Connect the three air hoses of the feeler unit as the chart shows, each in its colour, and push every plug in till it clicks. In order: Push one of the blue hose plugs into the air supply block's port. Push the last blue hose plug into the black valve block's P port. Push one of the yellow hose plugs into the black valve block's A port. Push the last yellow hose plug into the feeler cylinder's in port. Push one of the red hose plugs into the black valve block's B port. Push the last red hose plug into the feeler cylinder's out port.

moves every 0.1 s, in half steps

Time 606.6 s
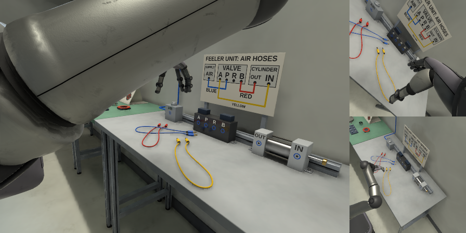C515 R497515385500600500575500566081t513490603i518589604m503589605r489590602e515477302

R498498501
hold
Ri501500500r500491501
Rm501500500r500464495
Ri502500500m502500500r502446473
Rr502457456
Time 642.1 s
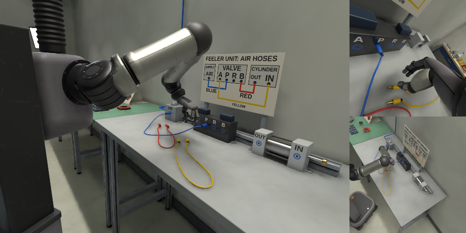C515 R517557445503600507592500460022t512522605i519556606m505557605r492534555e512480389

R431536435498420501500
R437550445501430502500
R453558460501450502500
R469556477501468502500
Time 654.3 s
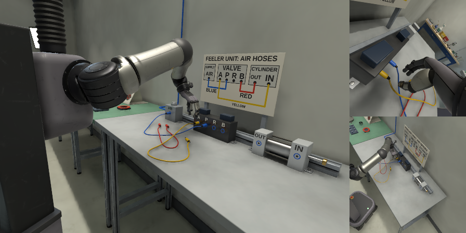C515 R522552466506600505562500422025t511523605i521559605m505561605r492534553e503485411

R473484389498408501500t501499500
R476506390498402501500m500497500r500500502
R476522394498402501500r500500501
R475548403498408501500
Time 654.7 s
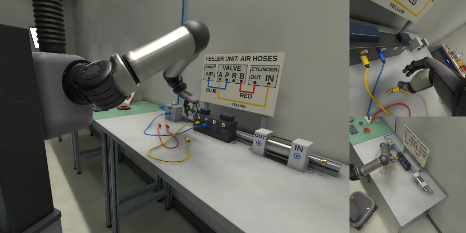C515 R520551450504600507592499460023t512522605i520557605m505557605r492534555e512478389

R477568416499420503500e549544381
R479578439499442503500
R486574465499464503500
R491552484
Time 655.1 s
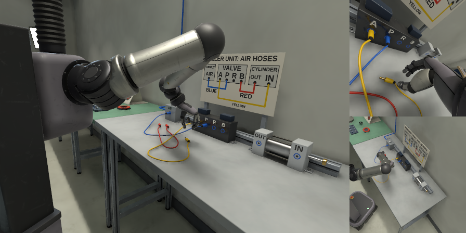C515 R517562439500600507600500495023t512522605i520557605m505557605r492534555e518484374

R496528495500494500500
hold
R497502499
hold
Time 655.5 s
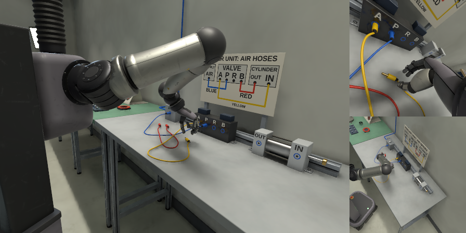C515 R516565438500600507600500498023t512522605i520557605m505557605r492534555e519485374

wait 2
R499510503500494500500
R503522505500486500500
R504536509499480498500
R504546509499478498500
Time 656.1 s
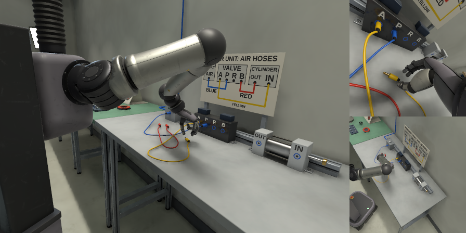C515 R517568439500600507600500503023t512522605i520557605m505557605r492534555e519486375

R503550507
R500546504500490500500
R499532503
R498518501
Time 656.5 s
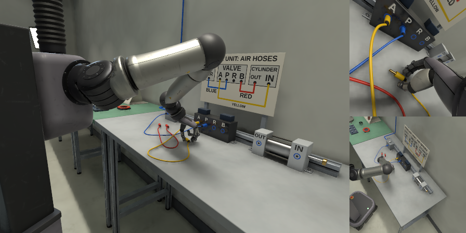C515 R517575440499600506599500510023t512522605i520557605m505557605r492534555e519489377

hold
hold
hold
Rt500505500i500496500m500495500
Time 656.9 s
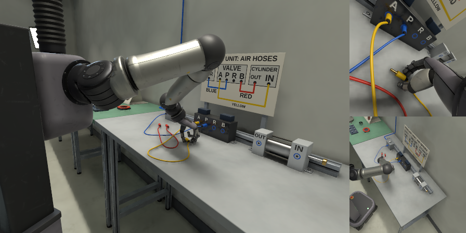C515 R517576440499600507599500510023t512522605i520557605m505557605r492534555e520489378

hold
Rt500505500i500495500m500495500
Rt500505500i500495500m500495500
Rt500505500i500495500m500495500
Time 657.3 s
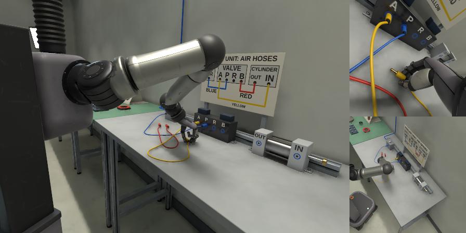C515 R517576440499600507599500510011t512527605i520551605m505551605r492534555e520489378

Rt500503500i500495500m500495500
Rt501505498i500498499m500499499
Rt501512496i499496498m500496498r500500498
Rt502519493i498493497m500493496
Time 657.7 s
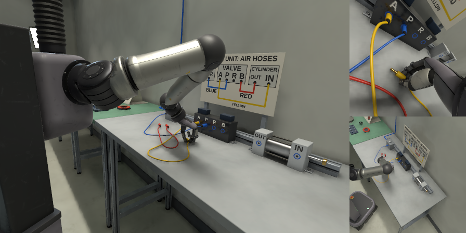C515 R517576440499600507599500510009t513528605i520550605m505550605r492534555e520489378

Rt502519493i498492497r500500497
Ri498491497m499491496
Rt502518493r500500498
Rr500500498
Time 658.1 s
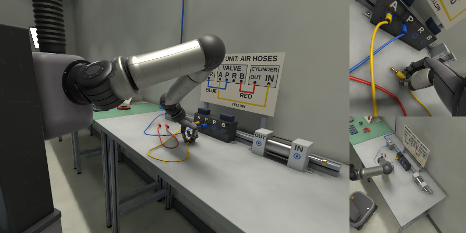C515 R517576440499600507599500510008t513530604i519550605m505549605r492534552e520489378

R498488501r500500498
R498468501
R503440497r500500498
R509410491502502499500
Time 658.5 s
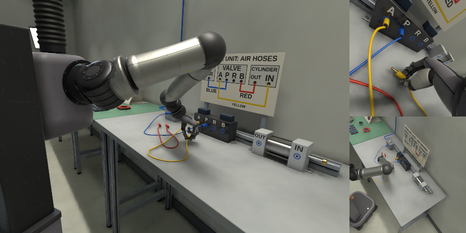C515 R518571440499600507599500510008t513530604i519550605m505549605r492534549e519488376

R533402472502504499500e502500404
R565416446502508499500r500501498e509536371
R585444430500508500500e511574361
R585470430500508500500e509600375
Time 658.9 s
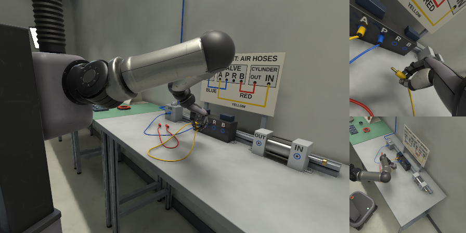C515 R528559432500600508600500506008t513530604i519550605m505549605r492535547e520490359

R572488441498506501500e505640396
R561496450500506500500r500501500e496688418
R560502453500506500500e482702442
R580504435500512500500e466676445
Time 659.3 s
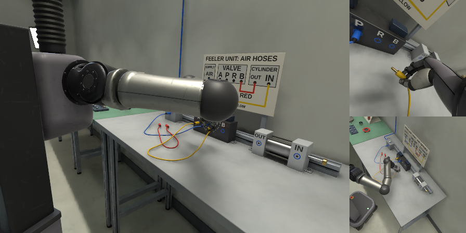C515 R538558424499600508600500504008t513530604i519550605m505549605r492536547e520515344

R604504410497518499500e456622443
R620504388497528499500e453580440
R627504374497538499500
R623504366497552499500
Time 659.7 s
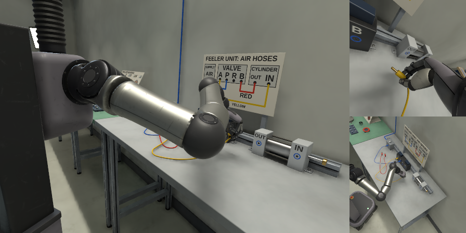C515 R555558408500600508599501490008t513530604i519550605m505549605r492536547e513532336

R614506364497564499500
R596506370499576498500
R578508378499582498500e497492488
R563508388499586498500
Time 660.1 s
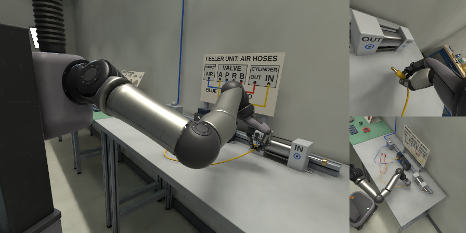C515 R570560388502600507588501453008t513530604i519550605m505549605r492536547e510535332

R554508396497586499500
R550510407497584499500
R547514419497578499500e519464513
R546522446499560498500
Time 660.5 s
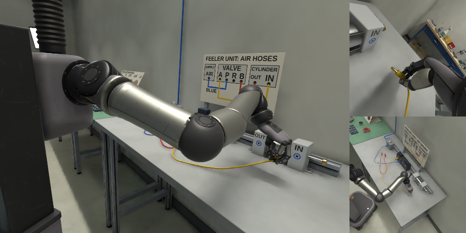C515 R578562374505600505561501420008t513530604i519550605m505549605r492536547e512532333

R542526472499542498500
R530522493499524498500
hold
hold
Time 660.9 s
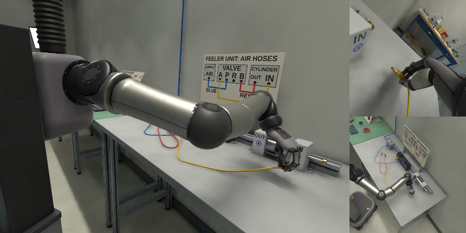C515 R583566371506600504549500413008t513530604i519550605m505549605r492536547e515526336

R500500500
hold
hold
hold
R509498511499496498500
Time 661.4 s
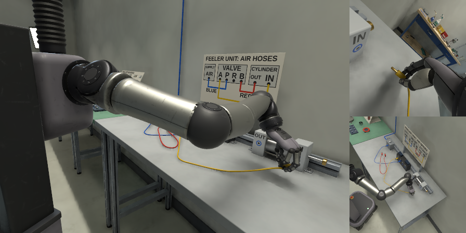C515 R583566371506600504549500413008t513530604i519550605m505549605r492536547e515526336

R522498523501494497500
R538498540501490497500
R550498552501486497500
R553496553501486497500
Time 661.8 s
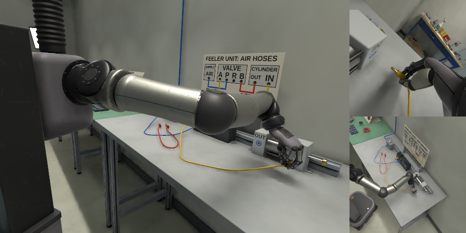C515 R589566377507600504553500415008t513530604i519550605m505549605r492536547e518520340

R549494545501488497500
R538494535502492499500
R530494526
R523496522502498499500
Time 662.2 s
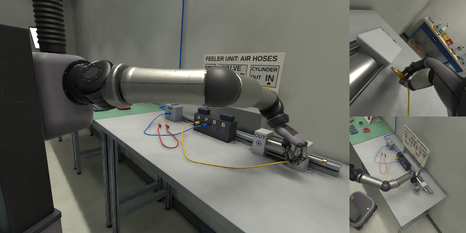C515 R595566382507600505557500418008t513530604i519550605m505549605r492536547e522509349

R520496519
hold
hold
R502498504
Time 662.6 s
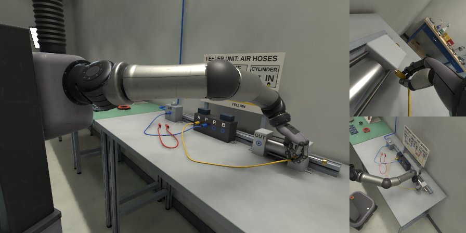C515 R597565384507600505557500418008t513530604i519550605m505549605r492536547e522505354

hold
hold
hold
R503498505t503522490i499488495m500490495
R509498509t505533482i498482492m499484491
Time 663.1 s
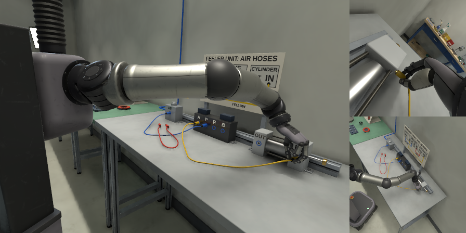C515 R597566384507600505557500418007t513530604i520550605m505549605r492536547e523505354

R511498515t505536478i497480491m499483490
R514496520t505536478m498482490
R514496525t506537478
R515498524t507536478
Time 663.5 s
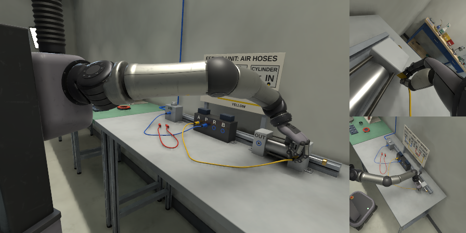C515 R599566386507600505557500418006t511531604i518550605m505549605r492536547e523504359

R516498521
R517498523
R515498524
hold
